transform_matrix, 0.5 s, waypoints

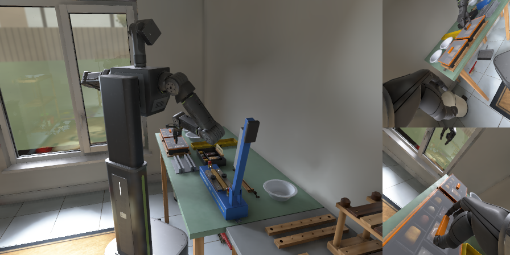R 311 -36 65, -2 1 -100, 71 71 0, 30, tips 13 10 105, 12 67 105, 5 37 53, -9 36 47, -18 35 43. L 418 422 137, -1 0 -100, -46 89 1, 24, tips 12 -14 104, 12 -65 106, 5 -36 63, -9 -34 55, -18 -33 50. Base. Camera -903 -905 652, 81 50 -32, 52 -86 -2
right matrix: -0.706 0.708 -0.015 0.311 0.708 0.706 0.014 -0.036 0.021 -0.001 -1.000 0.065; gripper: 0.030; thumb: 0.013 0.010 0.105; index: 0.012 0.067 0.105; middle: 0.005 0.037 0.053; ring: -0.009 0.036 0.047; little: -0.018 0.035 0.043
left matrix: -0.890 -0.456 -0.005 0.418 -0.456 0.890 0.004 0.422 0.003 0.006 -1.000 0.137; gripper: 0.024; thumb: 0.012 -0.014 0.104; index: 0.012 -0.065 0.106; middle: 0.005 -0.036 0.063; ring: -0.009 -0.034 0.055; little: -0.018 -0.033 0.050
base: 0.000 0.000 0.000

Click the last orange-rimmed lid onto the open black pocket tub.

right matrix: -0.706 0.709 -0.016 0.324 0.708 0.706 0.013 -0.050 0.021 -0.002 -1.000 0.116; gripper: 0.015; thumb: 0.014 0.025 0.103; index: 0.014 0.051 0.103; middle: 0.005 0.037 0.054; ring: -0.009 0.035 0.047; little: -0.018 0.034 0.043
left matrix: -1.000 -0.013 -0.002 0.365 -0.013 1.000 0.007 0.264 0.001 0.007 -1.000 0.115; index: 0.012 -0.064 0.106
